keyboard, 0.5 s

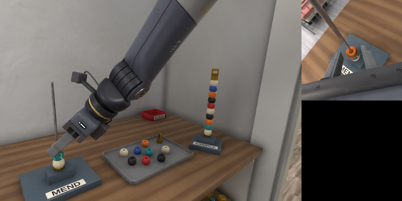R -197 212 398, -71 70 3, 4 -1 100, 42. Base. Camera 314, 1 24 97, 100 -4 0

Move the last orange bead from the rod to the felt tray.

> a5 w1 x25
